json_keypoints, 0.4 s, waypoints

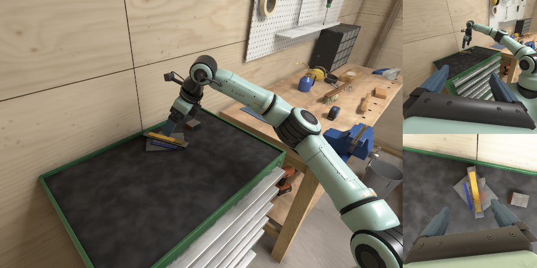R 439 -586 1074, 40 -16 -90, -37 -93 0, 94. L 277 89 1197, 16 -97 -16, -94 -10 -32, 94. Camera 363 56 1495, -2 -81 -58, -100 0 4
{"right": {"points": [391.3, -566.3, 1182.0, 460.4, -533.0, 1073.5, 418.1, -638.8, 1073.9]}, "left": {"points": [257.3, 206.0, 1216.0, 222.9, 83.2, 1178.5, 330.3, 95.0, 1214.8]}}

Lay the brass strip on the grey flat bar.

{"right": {"points": [371.8, -548.3, 1197.0, 439.7, -514.5, 1088.0, 397.5, -620.3, 1088.4]}, "left": {"points": [257.1, 206.0, 1216.6, 222.8, 83.2, 1179.0, 330.2, 95.0, 1215.5]}}
